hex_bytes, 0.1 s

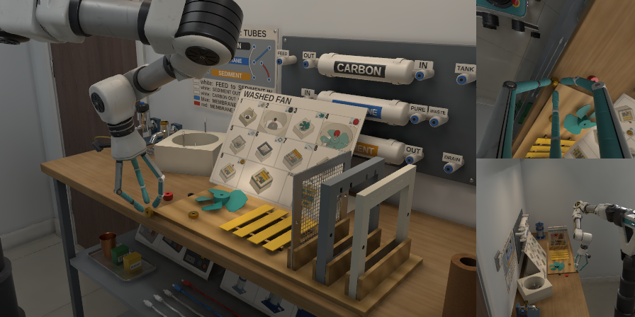R -232 476 1056, 17 97 17, 68 -24 69, 25, tips 0 -19 200, 17 10 200, -16 9 199. Base. Camera 513, 0 32 95, 100 1 0

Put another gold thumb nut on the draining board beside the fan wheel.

7FE804826800800800DA0800800800800800800800800800800800800
